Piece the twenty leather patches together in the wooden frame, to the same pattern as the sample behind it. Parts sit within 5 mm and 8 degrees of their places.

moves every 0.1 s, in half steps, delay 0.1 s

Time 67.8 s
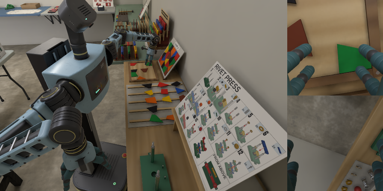C539 R458630312499600500586501550112t519434631i519566631m481566631r481434631e390609302 L511675580477597503509500600064t518540631i519460631m481460631r481540631e458606546

L534498344499552502500
L535498343497556501500
L536500341497560501500
L537500342497562501500
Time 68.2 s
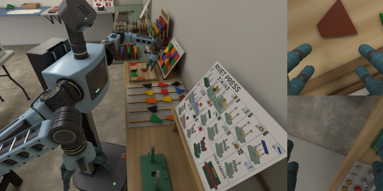C539 R458630312499600500586501550112t519434631i519566631m481566631r481434631e390608302 L516674559478597509534499594064t518540631i519460631m481460631r481540631e454606546

L537500342497566501500
L537500342497566501500
L538500340497568501500
L538500340497566501500
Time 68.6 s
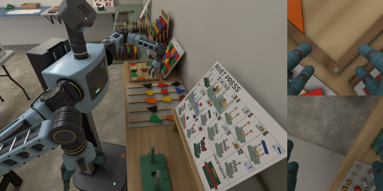C539 R458630312499600500586501550112t519434631i519566631m481566631r481434631e390608302 L524674530483597518568499573064t518540631i519460631m481460631r481540631e461605545

L540500341497566501500
L540500341497564501500
L539502338497560501500
Re498500499 L539502338497556501500e618490432
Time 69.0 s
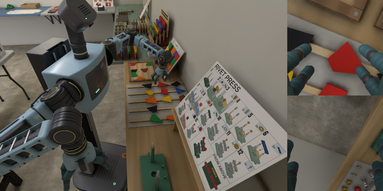C539 R458630312499600500586501550112t519434631i519566631m481566631r481434631e390608302 L531674505490597523590499543064t518540631i519460631m481460631r481540631e476604541

L538502340497550501500
L534504353498542499500
L528506372498532499500
L520512406498520499500
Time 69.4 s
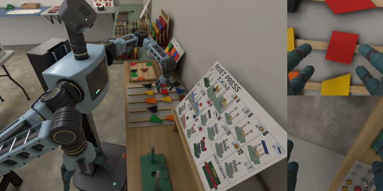C539 R458630312499600500586501550112t519434631i519566631m481566631r481434631e390608302 L537675480496597524598500517064t518540631i519460631m481460631r481540631e495603529

L512514439497512501500
L504512471
hold
L499502497
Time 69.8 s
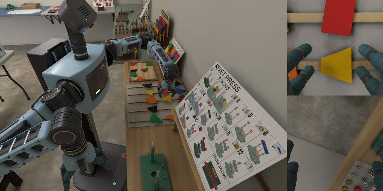C539 R458630311499600500586500550112t519434631i519566631m481566631r481434631e390608302 L540677469497597524599501510064t518540631i519460631m481460631r481540631e503603520

hold
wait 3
L498500504
L498500505
hold
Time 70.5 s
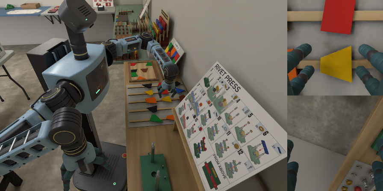C539 R458630312499600500586500550112t519434631i519566631m481566631r481434631e390608302 L540677469497597524599501510064t518540631i519460631m481460631r481540631e504603520

hold
hold
hold
L501506503t500498500i500504500m500503500r500497500
L501512503t500496500i500506500m500506500r500494500
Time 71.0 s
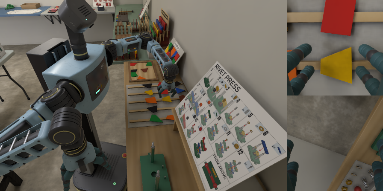C539 R458630312499600500586500550112t519434631i519566631m481566631r481434631e390608302 L540677470497597524599501510064t518540631i519460631m481460631r481540631e503603520

L501516503t500498500i500503500m500503500r500497500
L499516502t500496500i500505500m500506500r500494500
L499512502t500490500i500510500m500510500r500490500
Lt500488500i500512500m500512500r500488500
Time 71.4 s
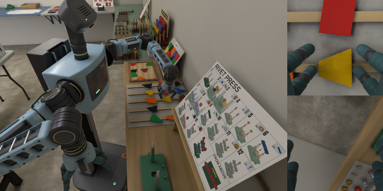C539 R458630312499600500586500550112t519434631i519566631m481566631r481434631e390608302 L540679470497597524599501510054t518536631i519465631m481466631r481534631e504604520

L498502504t500488500i500511500m500511500r500489500
L498500505t500497499i500505499m500506499r500494499
Lt500498499i500505499m500506499r500495499
L498500505i500503499
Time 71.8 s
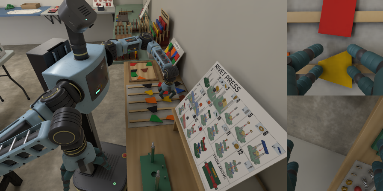C539 R458630312499600500586500550112t519434631i519566631m481566631r481434631e390608302 L540680470497597524599501510032t518525631i519476631m481474631r481526631e503604520

L498498504
L498496504
L498486505
L495476511501498498500
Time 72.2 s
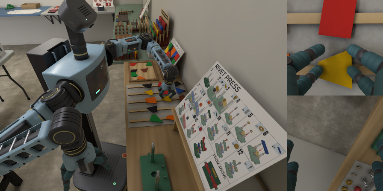C539 R458630312499600500586500550112t519434631i519566631m481566631r481434631e390608302 L540680471497597524599501510029t518524630i519478630m481474631r481526631e503604520

L485470539501492498500
L471470575500484500500
L458480615500472500500
L449488639500462500500
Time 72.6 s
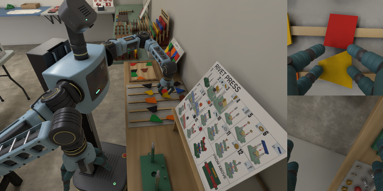C539 R458630311499600500586500550112t519434631i519566631m481566631r481434631e390608302 L537675478496597524599500515029t518524630i519479630m481474631r481526631e499603525

L444496652500452500500
L441498658500446500500
L440500659502440501500
L439500657502438501500
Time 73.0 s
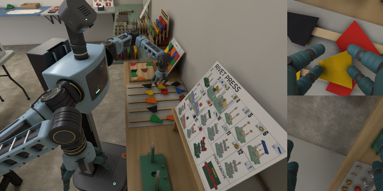C539 R458630312499600500586500550112t519434631i519566631m481566631r481434631e390608302 L528674502491597521591500541029t518524630i519479630m481474631r481526631e480604539

L439500657502434501500
L439500657502432501500e388510520
L439500657502430501500e400512513
L440500655502430501500e414516506
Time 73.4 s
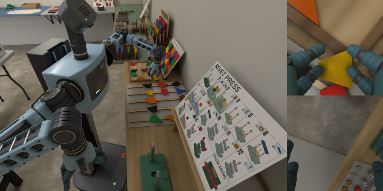C539 R458630312499600500586500550112t519434631i519566631m481566631r481434631e390608302 L519674527484597516571500571029t518524630i519479630m481474631r481526631e460605545

L441500653502430501500
L441500653502432501500
L443500654502434501500
L445500655502438501500
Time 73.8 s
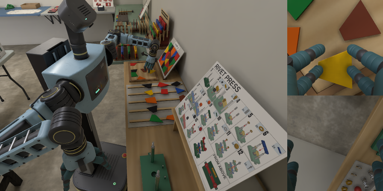C539 R458630312499600500586500550112t519434631i519566631m481566631r481434631e390608302 L509674552478597508538501592029t518524630i519479630m481474631r481526631e447607546

L446500656502442501500e492504499
L445502653502448501500e511508500
Re503504499 L451508640502458501500
L457514621502466501500e531500499
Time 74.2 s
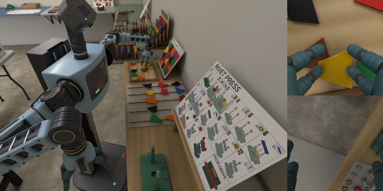C539 R458630312500600500586500550112t519434631i519566631m481566631r481434631e390608302 L500675577476597500507502600029t518524630i519479630m481474631r481526631e445608546

Re505508498 L470520587504478500500
L482520555504488500500
L492516527
hold
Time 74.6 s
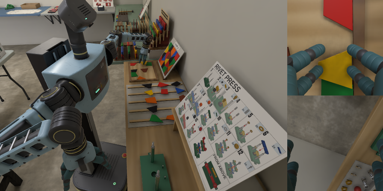C539 R458630312500600500586500550112t519434631i519566631m481566631r481434631e390608302 L496678591476597498494501600029t518524630i519479630m481474631r481526631e450608546

L499502502
hold
hold
hold
hold
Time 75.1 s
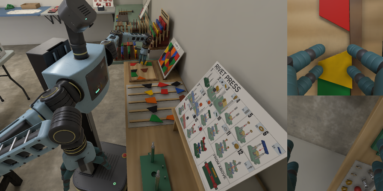C539 R458630312500600500586500550112t519434631i519566631m481566631r481434631e390609302 L495679592476597498494500600029t518524630i519479630m481474631r481526631e450608546

L499498497
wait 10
L499502497
L500504496
L500506496
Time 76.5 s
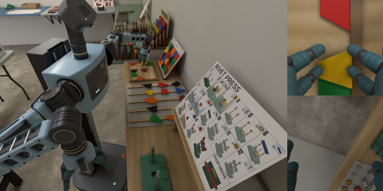C539 R458630312500600500586500550112t519434631i519566631m481566631r481434631e390609302 L496679591476597499494500600029t518524630i519479630m481474631r481526631e450608546

L499506497
L500504500
L502502501
L502498501t500503500i500497500m500502499r500498499
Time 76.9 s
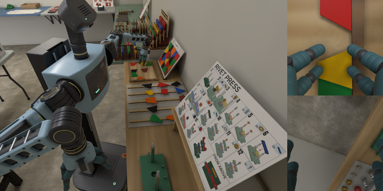C539 R458630312500600500586500550112t519434631i519566631m481566631r481434631e390609302 L496680591476597499494500600029t518524630i519479630m481474631r481526631e450608546

Lt500508501i500491501m500496500r500504500
Lt500510501i500487501m500491500r500509500
Lt500508500i500489501
L498498499
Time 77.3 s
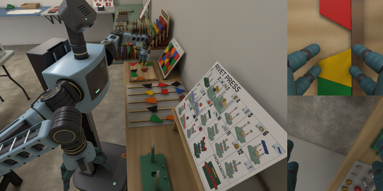C539 R458630312500600500586500550112t519434631i519566631m481566631r481434631e390609302 L496680591476597498494500600047t518532631i519469631m481469631r481531631e451608546

hold
Lt500501500
hold
L499492497
L500482496
L503472479500504500500t500503500i500497500m500497500r500503500
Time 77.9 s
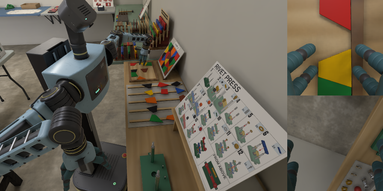C539 R458630312499600500586500550112t519434631i519566631m481566631r481434631e390609302 L496680591476597499494500600054t518535631i519465631m481465631r481535631e451608546

L509470449500514500500
L517474413500530500500t500502500
L522482381500546500500
L527488361500560500500
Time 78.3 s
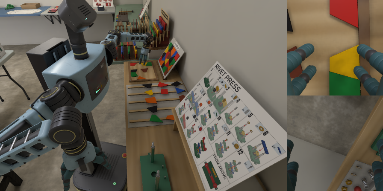C539 R458630312499600500586501550112t519434631i519566631m481566631r481434631e390609302 L497676585476597500501500600059t518538631i519463631m481463631r481537631e446608546

L529494351499572502500e467500496
L530498347497580501500
L533500346497588501500
L533500346497594501500
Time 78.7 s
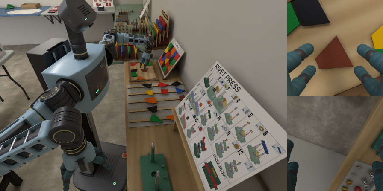C539 R458630312499600500586501550112t519434631i519566631m481566631r481434631e390609302 L502674562478597510537499593059t518538631i519463631m481463631r481537631e440607545

L535500347497598501500e527496503
L534500344497602501500e542498503
L537500343496606500500e556500503
L536500341497608501500
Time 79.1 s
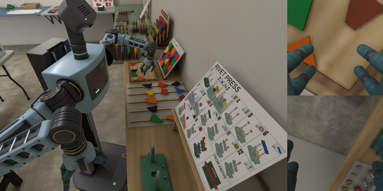C539 R458630312499600500586501550112t519434631i519566631m481566631r481434631e390609302 L508674538486597520580499561059t518538631i519463631m481462631r481537631e444606546

L536500341497608501500
L535500336497608501500
L534500335497606501500
L533502333497604501500
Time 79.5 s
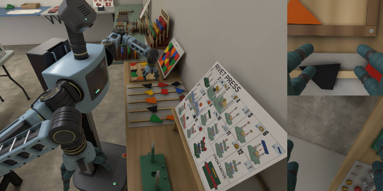C539 R458630312499600500586501550112t519434631i519566631m481566631r481434631e390609302 L514674516497597525599500512059t518538631i519463631m481462631r481537631e457605546

L529502331497602501500
L525502330497598501500
Re500498500 L522500328497594501500e638494426
L517500328497586501500e636490411
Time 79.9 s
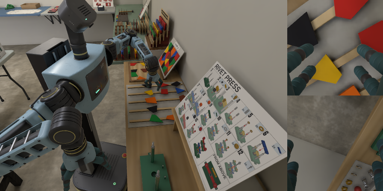C539 R458630312499600500586501550112t519434631i519566631m481566631r481434631e390609302 L520674485512597522586501449059t518538631i519463631m481462631r481537631e479605539

L510500329498580499500
L503502340498568499500
L497504354498556499500
L492508385496540500500
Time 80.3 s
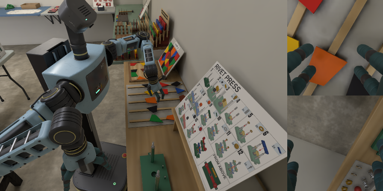C539 R458630312499600500586501550112t519434631i519566631m481566631r481434631e390609302 L523674458520597514555501416059t518538631i519463631m481462631r481537631e501604523

L491512422496526500500
L491514457
L495510482498506499500
hold
